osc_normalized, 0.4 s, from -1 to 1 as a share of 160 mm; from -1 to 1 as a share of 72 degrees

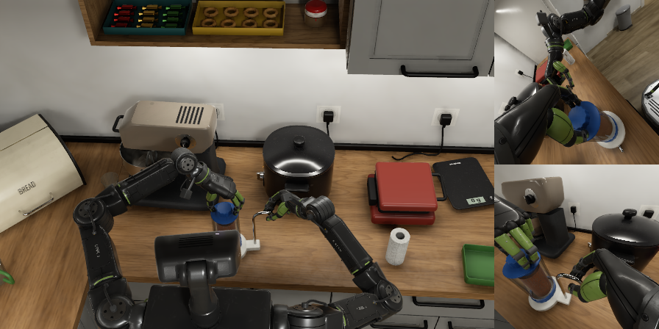R 519 -111 174, -8 64 -76, 99 13 0, 10, tips 15 34 124, 23 60 125, 6 59 125, -10 40 66, -21 39 60. L 502 24 213, -1 0 -100, 1 100 0, 52, tips 15 -13 124, 24 -80 125, 6 -80 125, -10 -40 66, -22 -39 59. Camera -603 -194 1637, 67 9 -74, 8 -100 -4

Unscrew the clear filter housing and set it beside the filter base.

[0.000, -0.001, 0.000, 0.000, 0.000, 0.000, 0.79, 0.000, 0.000, 0.000, 0.000, 0.000, 0.000, 0.000, 0.000, 0.000, 0.000, 0.000, 0.000, 0.000, 0.000, 0.000, 0.000, -0.001, 0.000, 0.000, 0.000, 0.000, 0.30, 0.006, -0.101, -0.012, 0.000, 0.052, -0.006, 0.003, 0.057, -0.013, 0.000, 0.000, -0.007, 0.000, 0.000, 0.000]
